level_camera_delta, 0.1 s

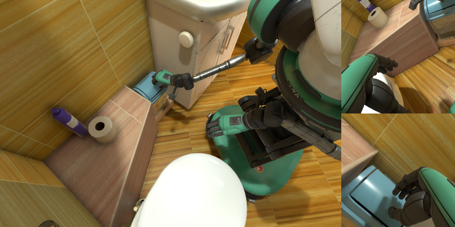R -89 800 587, -33 91 26, -80 -41 44, 23, tips 15 28 125, 21 65 125, 4 66 126, -12 66 121, -27 68 109. L 203 674 263, 0 100 -1, 99 0 -13, 96, tips 15 12 123, 21 -106 124, 4 -106 125, -13 -107 122, -28 -104 102. Camera 1225, -2 89 45, 100 2 0

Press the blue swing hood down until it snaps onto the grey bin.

R478498510492512489499t500500500i500500500m500500500r500500500l500500500 L500500500
